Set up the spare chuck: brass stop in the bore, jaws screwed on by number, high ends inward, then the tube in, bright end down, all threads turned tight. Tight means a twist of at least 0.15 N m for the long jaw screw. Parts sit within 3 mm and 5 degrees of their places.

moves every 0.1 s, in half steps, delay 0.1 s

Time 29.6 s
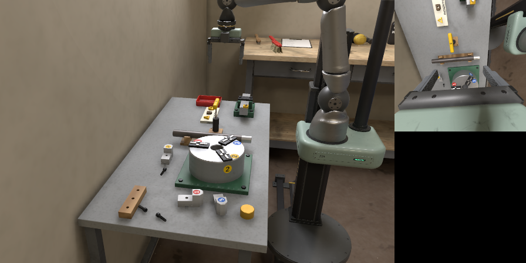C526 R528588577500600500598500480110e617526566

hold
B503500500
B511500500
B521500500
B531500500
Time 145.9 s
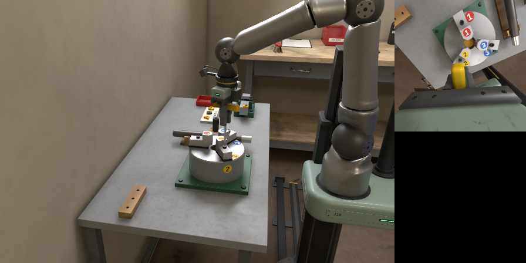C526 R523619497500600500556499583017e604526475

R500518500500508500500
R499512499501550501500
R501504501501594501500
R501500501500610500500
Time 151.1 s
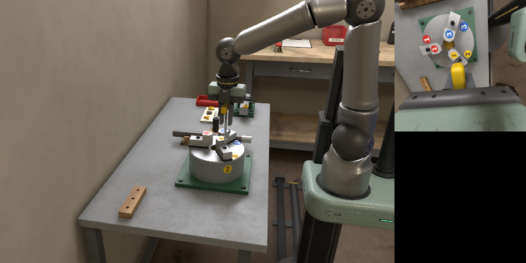C526 R523617497500600500600500492017e605526475

R500498500500388500500
R500498500500388500500
R499500501500394500500
R500500500500434500500
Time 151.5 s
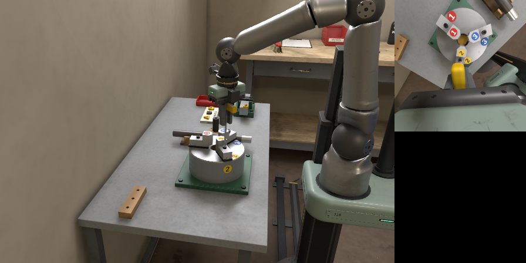C526 R523617497500600500571500570017e605526475

R499500499500478500500
hold
hold
R500508500
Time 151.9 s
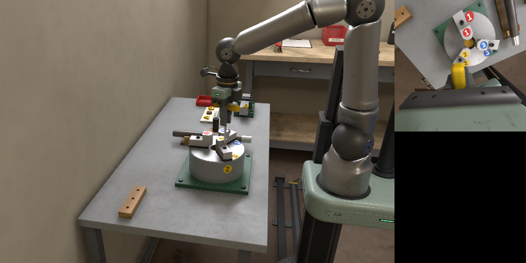C526 R523617497500600500556500583017e605526475

R500518500
R500520500
R500518500500506500500
R500510500500544500500
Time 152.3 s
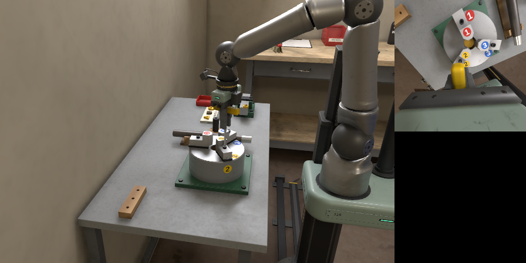C526 R523621497500600500557500582017e602526474

R500504500500586500500
R500500500500604500500
R500500500500608500500
R500500500500608500500
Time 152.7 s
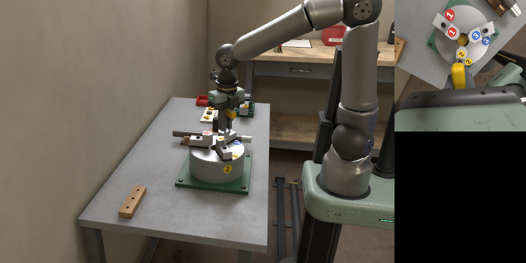C526 R523621497500600500595500532017e602526473

R500500500500608500500
R500500500500608500500
R499500499500608500500
R499500499500608500500
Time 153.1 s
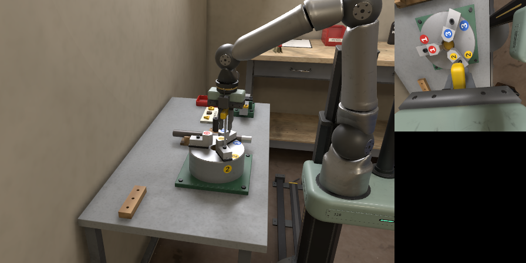C526 R523622497500600500587500451017e602526473

R499500499500608500500
R499500499500606500500
R500500500499608501500
R500500500499608501500
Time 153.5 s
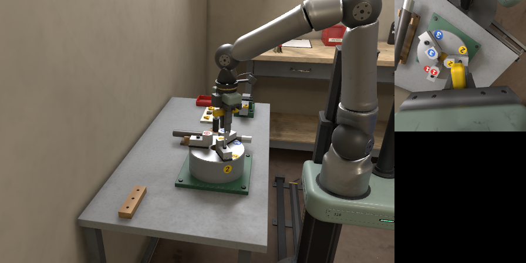C526 R523622497501600500524500403017e601526472

R499500499499608501500
R499500499500608500500e498500489
R499500499500608500500
R499500499501608501500
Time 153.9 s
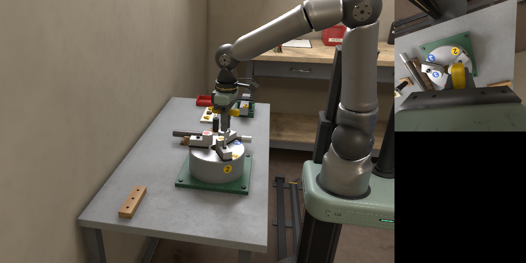C526 R523622497501600500444500417017e601526470

R499500499501608501500
R499500501499606501500
R499500501499608501500
R500500500501608501500
